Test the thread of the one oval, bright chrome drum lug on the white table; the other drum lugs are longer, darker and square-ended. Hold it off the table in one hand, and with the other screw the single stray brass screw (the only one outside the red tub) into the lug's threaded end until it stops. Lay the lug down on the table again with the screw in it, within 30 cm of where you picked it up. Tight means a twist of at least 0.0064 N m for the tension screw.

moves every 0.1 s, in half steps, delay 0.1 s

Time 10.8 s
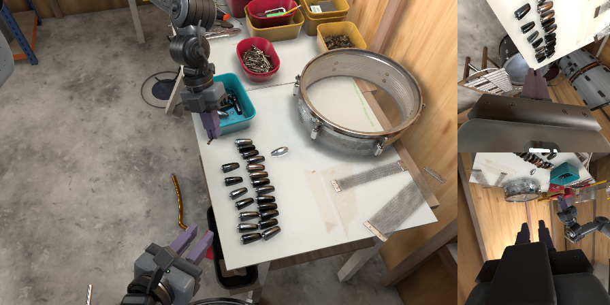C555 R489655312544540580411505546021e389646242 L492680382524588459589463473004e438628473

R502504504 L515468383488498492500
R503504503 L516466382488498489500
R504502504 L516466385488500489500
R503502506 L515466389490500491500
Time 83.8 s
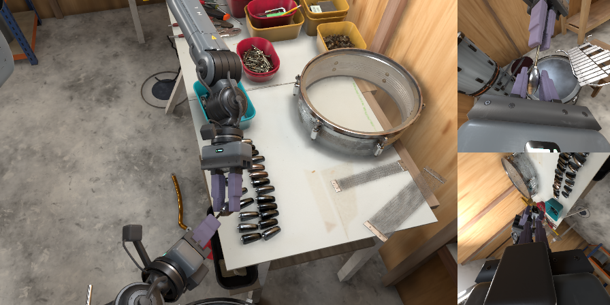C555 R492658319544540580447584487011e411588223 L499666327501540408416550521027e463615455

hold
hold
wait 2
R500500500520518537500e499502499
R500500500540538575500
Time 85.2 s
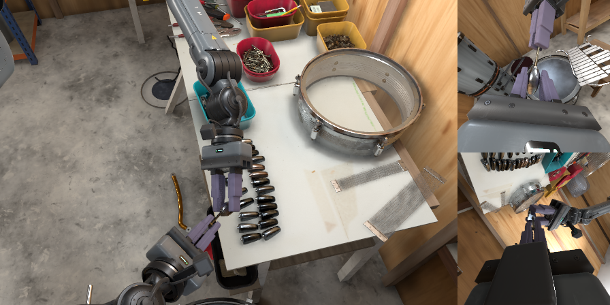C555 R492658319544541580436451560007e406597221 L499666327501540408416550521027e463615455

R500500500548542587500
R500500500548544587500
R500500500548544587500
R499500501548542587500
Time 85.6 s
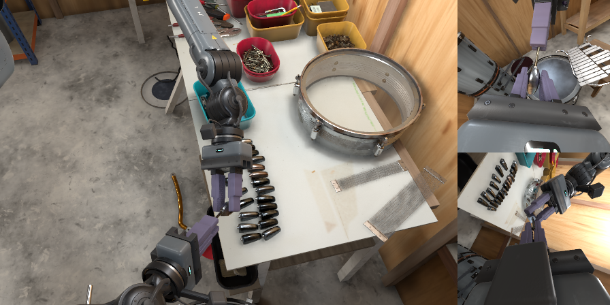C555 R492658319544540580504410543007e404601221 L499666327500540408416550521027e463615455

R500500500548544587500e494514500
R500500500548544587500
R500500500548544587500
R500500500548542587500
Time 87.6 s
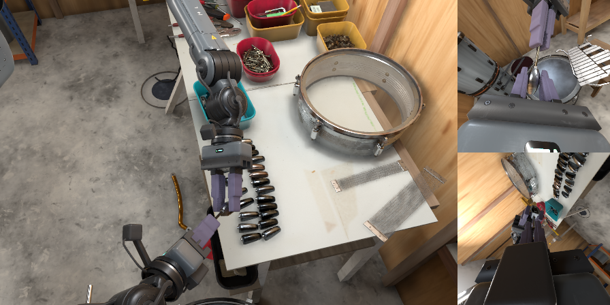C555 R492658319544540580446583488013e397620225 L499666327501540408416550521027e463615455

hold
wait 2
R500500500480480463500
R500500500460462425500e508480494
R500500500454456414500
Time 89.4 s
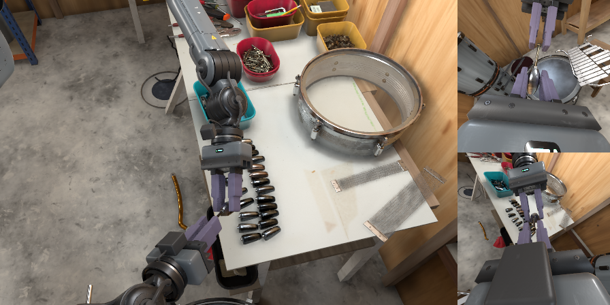C555 R492658319543540581581444485015e402607221 L499666327501540408416550521027e463615455

R500500500454458411500e511476500
R500500500452456413500
R500500500452456413500
R500500500452456413500
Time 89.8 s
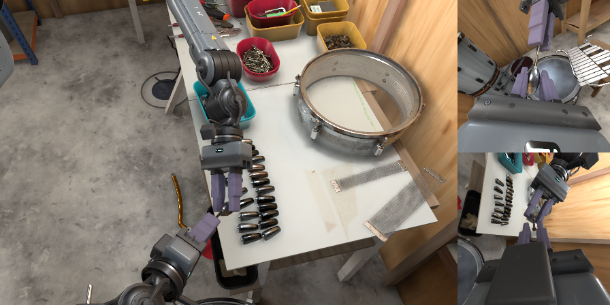C555 R492658319544540580525409532015e404602221 L499666327501540408416550521027e463615455

R500502500452456413500
R501500501452456413500
R500500500452456413500e511478502
R500500500452456413500
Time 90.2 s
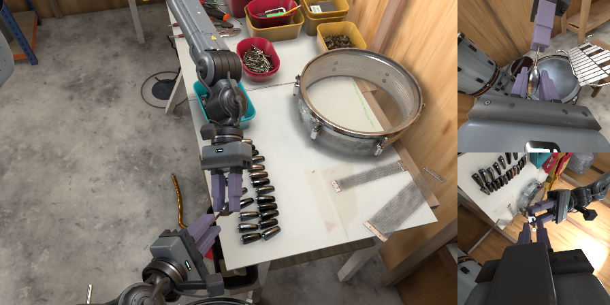C555 R492658319544540580453434559015e405599221 L499666327501540408416550521027e463615455

R500498500452456413500
R500500500452456413500
R500500500452456413500e514476505
R500500500454456414500
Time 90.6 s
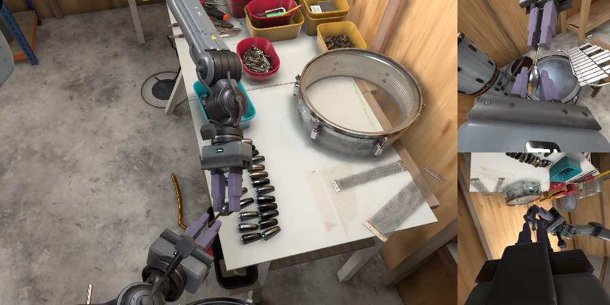C555 R492658319544541580411504546015e408594222 L499666327501540408416550521027e463615455

R500498500454456414500
R499500501454456411500
R499500501455460418500
R500500500472476450500e512484508
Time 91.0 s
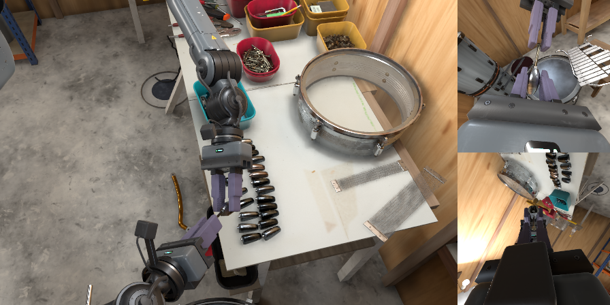C555 R492658319544540581429570504015e410589223 L499666327501540408416550521027e463616455

R501500499491492483500
hold
R500500500500500500497
hold
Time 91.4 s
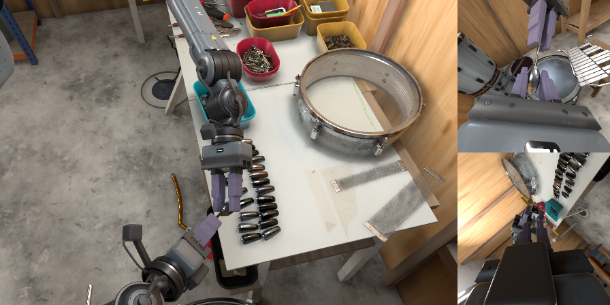C555 R492658319544540580447584487015e412587224 L499666327501540408416550521027e463615455

hold
hold
R500500500501500501497
hold
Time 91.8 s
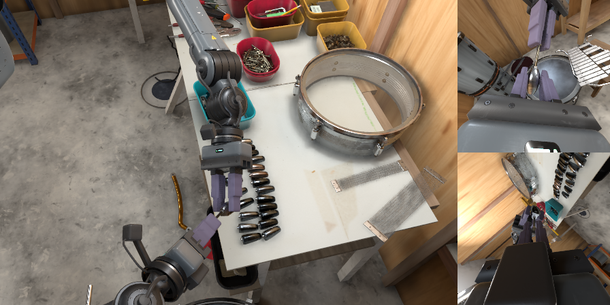C555 R492658319544540580447584487009e412587224 L499666327501540408416550521027e463615455

R500500500500500500497
hold
hold
hold
R500500500520518537500
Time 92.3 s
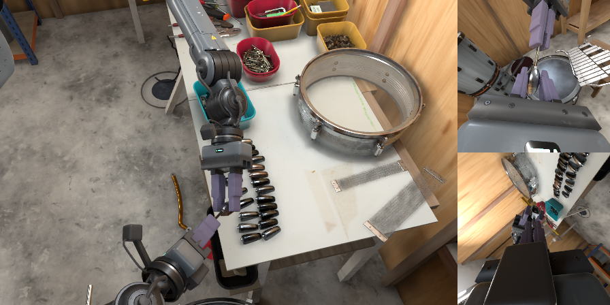C555 R492658319544540580447584487007e412587224 L499666327501540408416550521027e463615455

R500500500540538575500
R500500500546544586500
R500500500548542587500
R500500500548542587500e488518495
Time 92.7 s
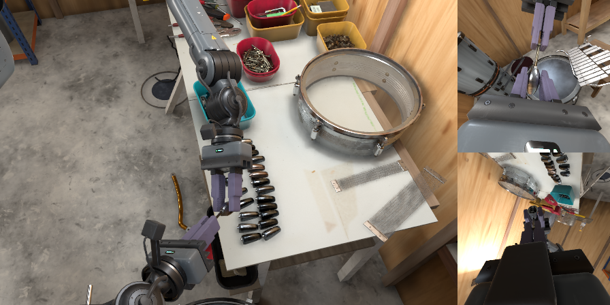C555 R492658319544540580413543526007e409591223 L499666327501540408416550521027e463615455

R500500500548544587500
R500502500548544587500
R499502501548544587500e491518498
R500500500548544587500
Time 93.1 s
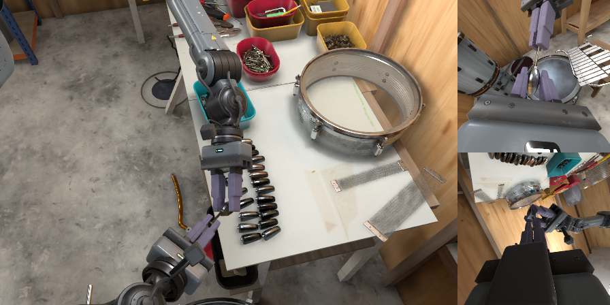C555 R492658319544540580424469557007e407596222 L499666327501540408416550521027e463615455

R500500500548544587500
R499500501548544587500
R499500501548542587500e494514500
R500500500548542587500
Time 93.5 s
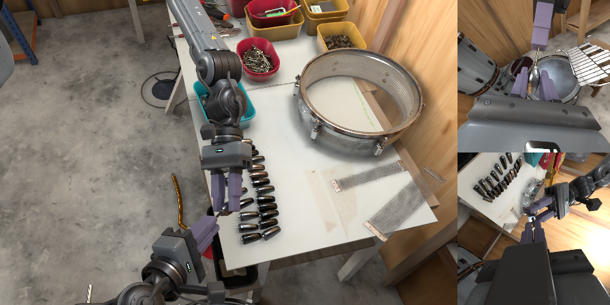C555 R492658319544540580485415551007e404600221 L499666327501540408416550521027e463615455

R500500500548544587500
R500500500548544587500
R500500500548544587500
R500500500548544587500e496514502
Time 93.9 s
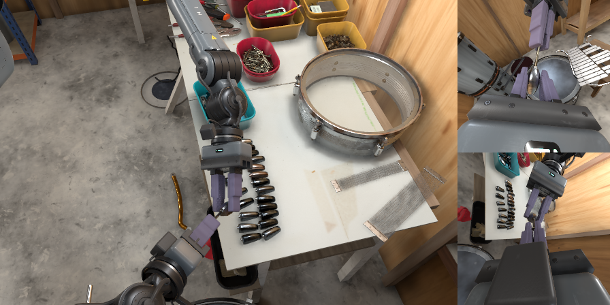C555 R492658319544540580556418511007e403604221 L499666327501540408416550521027e463615455

R499500501548542587500
R500500500548542587500
R501500501548544587500
R500500500548544587500e494516503
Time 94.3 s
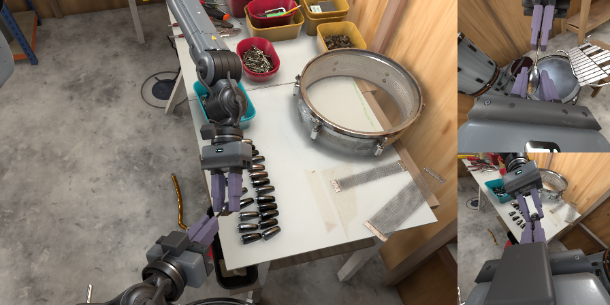C555 R492658319544540580590475464007e401608222 L499666327501540408416550521027e463615455

R499500501548542587500
R500500500548542587500
R500500500549544588500
R500500500548544587500e494516503
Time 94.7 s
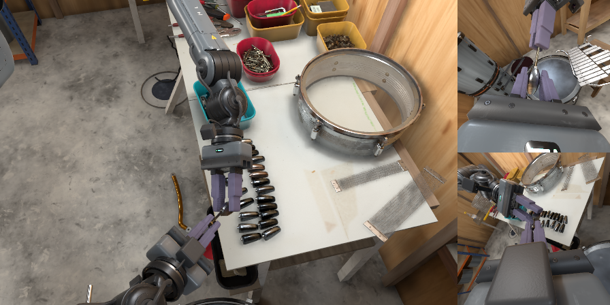C555 R492658319544540580564548441007e400613222 L499666327501540408416550521027e463615455

R500500500548544587500
R500500500548544587500
R499500501548542587500
R500500500548542587500e495516506
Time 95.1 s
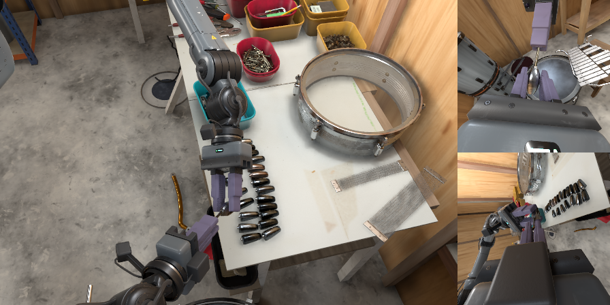C555 R492658319544540580496590457007e398617223 L499666327501540408416550521027e463615455

R501500501545540582509
R500500500528526550500
hold
R500500500501500501500
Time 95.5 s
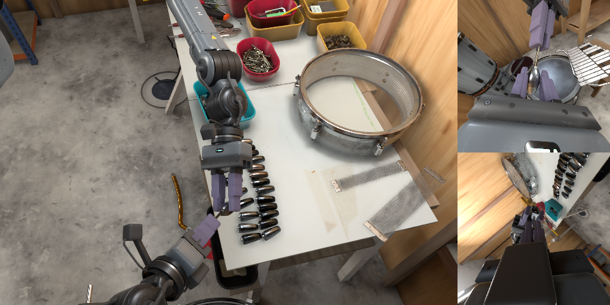C555 R492658319544540580447584487007e397621225 L499666327501540408416550521027e463615455

hold
R500500500500500500500
hold
R500500500
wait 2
R500500500480482463500
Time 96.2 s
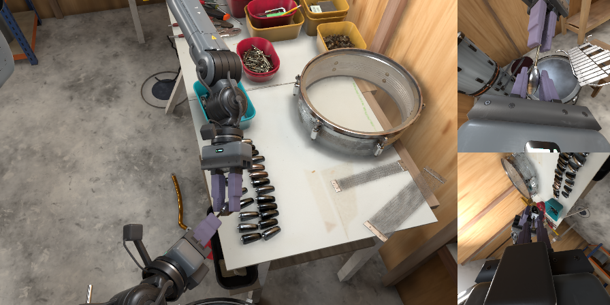C555 R492658319544540580446584487016e397621225 L499666327501540408416550521027e463615455

R500500500460462425500e507478493
R500500500452456413500
R501498499452456413500
R500500500452456413500
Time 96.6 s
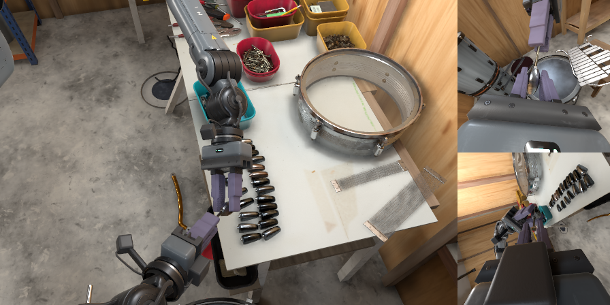C555 R493658319544540580493591458016e398617224 L499666327501540408416550521027e463615455

R500500500452456413500e508478494
R500500500452458413500
R500500500452458413500
R500500500452456413500
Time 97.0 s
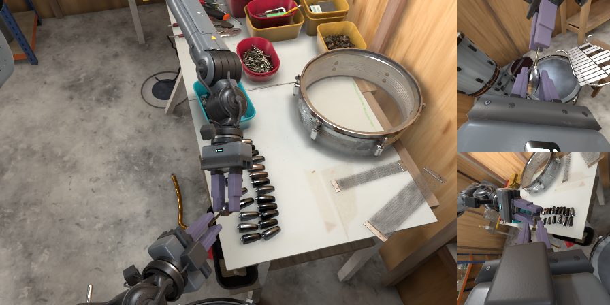C555 R493658319544540580562551441016e399613223 L499666327501540408416550521027e463615455

R500500500452456413500e510476495
R500500500452456413500
R500498500452456413500
R500500500452456413500
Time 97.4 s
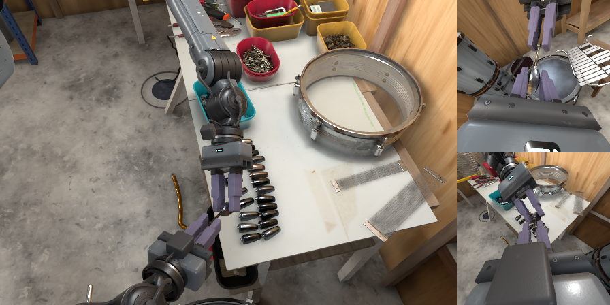C555 R492658319544540581590478462016e401609222 L499666327501540408416550521027e463615455

R500500500452456413500
R500500500452458413500e511476500
R500500500452458413500
R500500500452456413500
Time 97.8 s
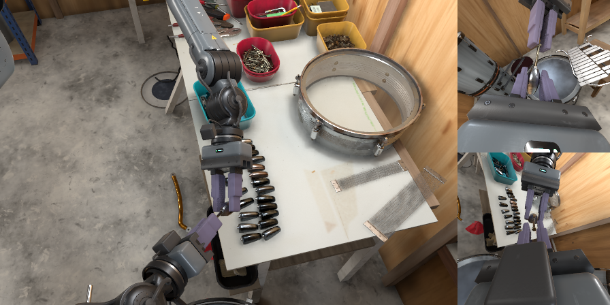C555 R492658319544540580558419509016e403604221 L499666327501540408416550521027e463615455

R500500500452456413500
R500500500452456413500
R500500500452456413500e510480501
R500500500452456413500
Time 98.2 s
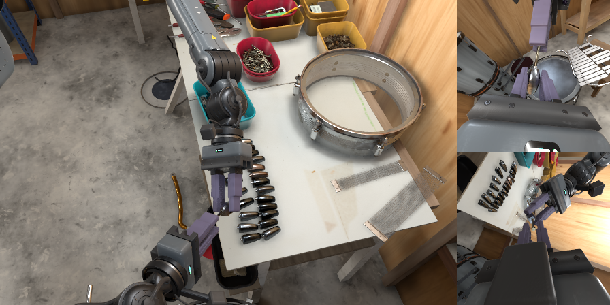C555 R492658319544540580488414550016e404601221 L499666327501540408416550521027e463615455

R500500500452456413500
R500500500452456413500e513478504
R500500500452456413500
R500500500452456413500
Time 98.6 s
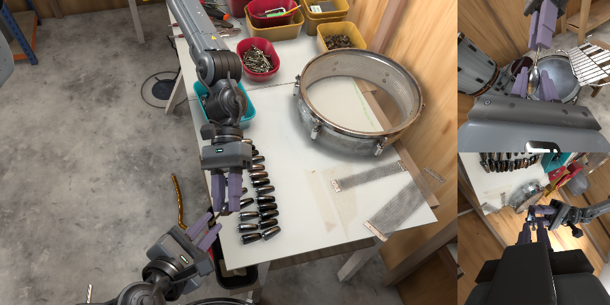C555 R492658319544541580426466558016e407596222 L499666327501540408416550521027e463615455

R500500500452456413500
R500500500452456413500e512478505
R500500500454456414500
R500500500454456414500
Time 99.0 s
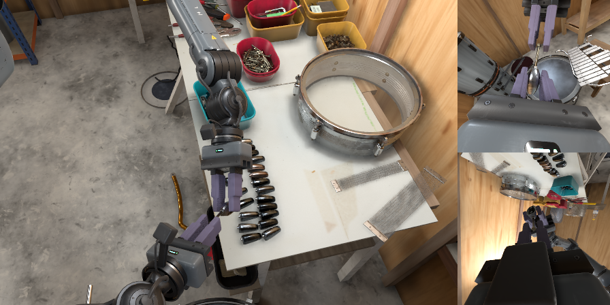C555 R492658319544540580413540527016e409592223 L499666327501540408416550521027e463615455

R500502500455460418500e514480508
R500498500474474449500
R500498500491492483500
hold
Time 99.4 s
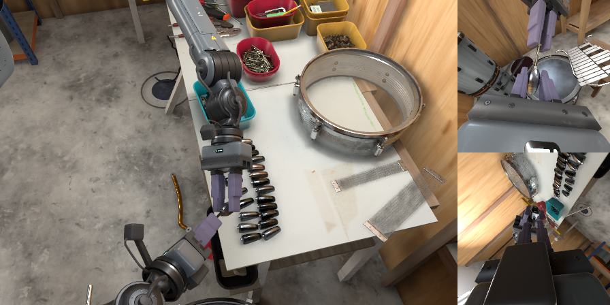C555 R492658319544540581446583488016e412588224 L499666327501540408416550521027e463615455

R500500500500500500497
hold
hold
R500500500500500500497
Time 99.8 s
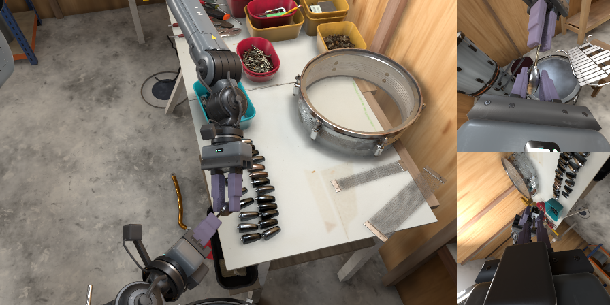C555 R492658319544540580447584487013e412587224 L499666327501540408416550521027e463615455

hold
R500500500500500500497
hold
hold
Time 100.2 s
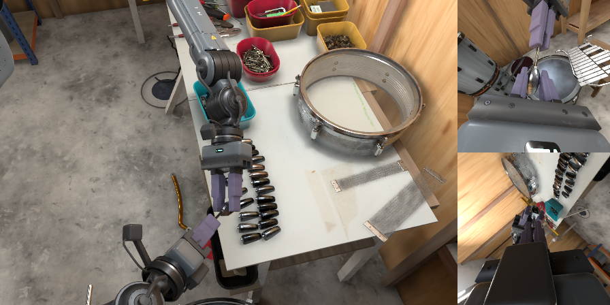C555 R492658319544540580447584487007e412587224 L499666327501540408416550521027e463615455

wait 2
R500500500521518539500
R500500500541538576500
R499502501546544586500
R500500500548544587500e488520495
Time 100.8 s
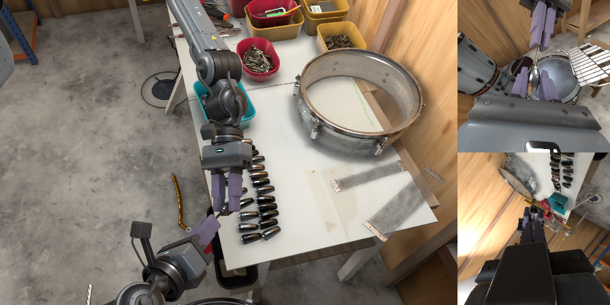C555 R492658319544540580425565508007e410590223 L499666327501540408416550521027e463615455

R500500500548542587500
R500500500548542587500
R499502501548544587500e490518496
R500500500548544587500
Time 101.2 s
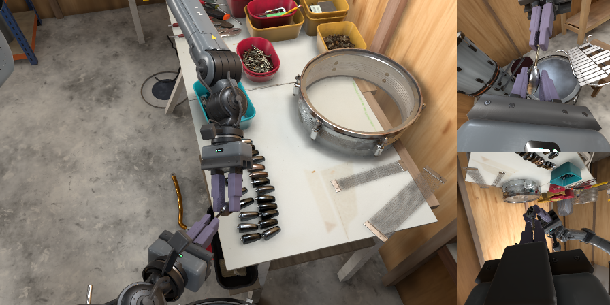C555 R493658319544540581413497549007e407595222 L499666327501540408416550521027e463615455

R500500500548544587500
R500500500548544587500
R499500501548542587500e493516499
R500500500548542587500
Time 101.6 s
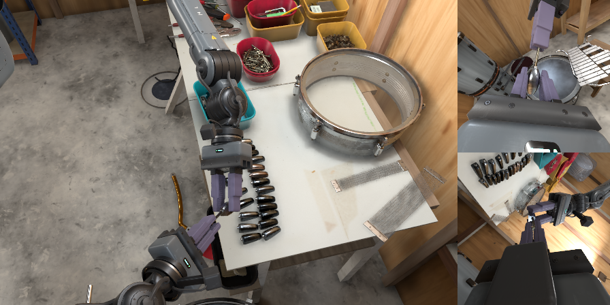C555 R492658319544540580459430558007e405599221 L499666327501540408416550521027e463615455

R500500500548544587500
R499500501548544587500
R499500501548544587500e496512502
R500500500548544587500
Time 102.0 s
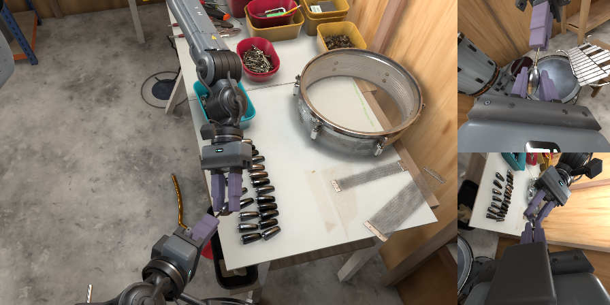C555 R492658319544540580531409528007e403604221 L499666327501540408416550521027e463615455

R500500500548542587500
R499502501549542588500
R501500501548544587500
R501500501548544587500
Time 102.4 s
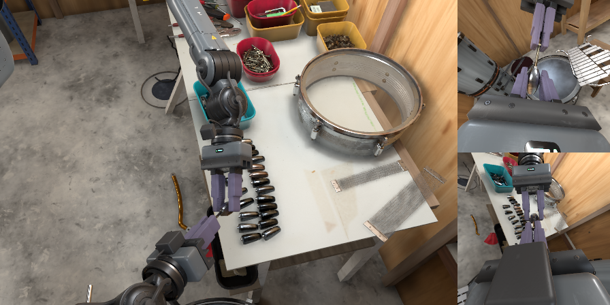C555 R492658319544540581584449480007e402607222 L499666327501540408416550521027e463615455

R500500500548542587500e496512502
R500500500548542587500
R500500500548544587500
R499500501548544587500
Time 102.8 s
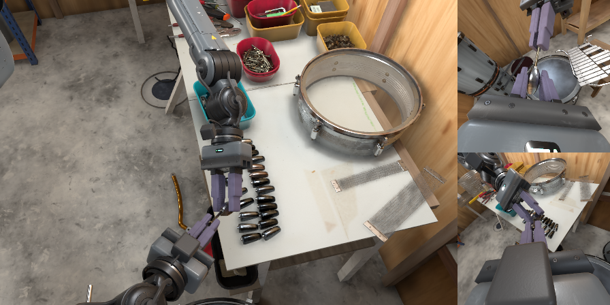C555 R493658319544540580581522445007e400611222 L499666327501540408416550521027e463615455

R500500500548542587500
R500500500548542587500e496514504
R500500500548544587500
R500500500548544587500
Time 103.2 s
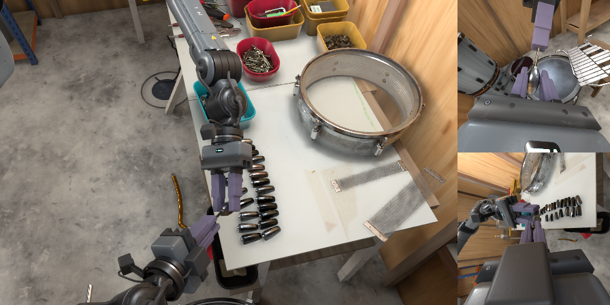C555 R492658319544540580524581446007e399616223 L499666327501540408416550521027e463615455

R500500500548544587500
R501500501545540582509e497514506
R500500500528524550500
R500500500509508517500
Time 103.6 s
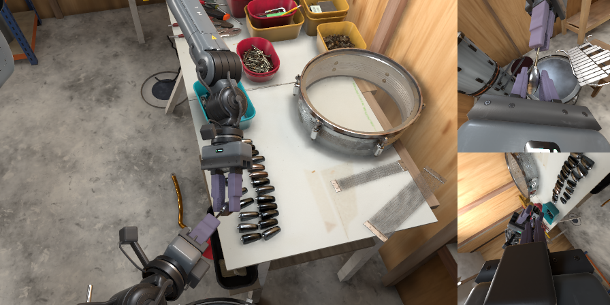C555 R493658319544540580453587482007e397620225 L499666327501540408416550521027e463615455

hold
hold
hold
R500500500480482463500
R500500500460462425500
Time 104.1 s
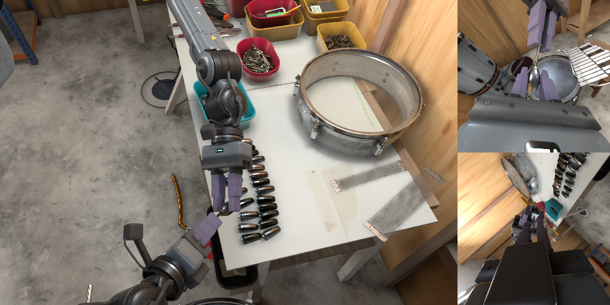C555 R493658319544540580446584487016e397620225 L499666327501540408416550521027e463615455

R500500500452456413500
R500498500452456413500e507476493
R500500500452456413500
R501500499452456413500
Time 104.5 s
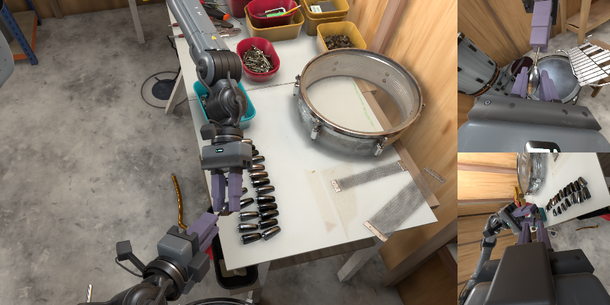C555 R492658319544540581512586451016e398616224 L499666327501540408416550521027e463615455

R500502500452456413500
R500500500452456413500e508478494
R500500500452458413500
R500498500452458413500
